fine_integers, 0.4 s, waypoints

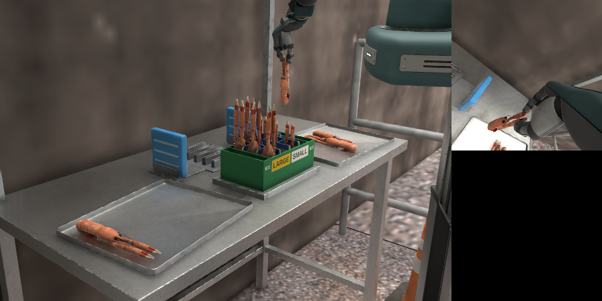R 354 -531 304, -13 -15 -98, 68 -74 3, 12, tips 16 28 124, 15 65 125, 7 44 65. Base. Camera 242 1052 522, 18 -93 -32, -98 -19 0
35383,-53069,30382,28279,10993,-2640,1153,1606,2799,12430,1524,6508,12486,679,4396,6531,0,0,0

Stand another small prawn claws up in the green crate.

36466,-43044,32393,26681,13444,-3328,0,1654,3416,12318,1599,5928,12362,672,4394,6547,56,0,5
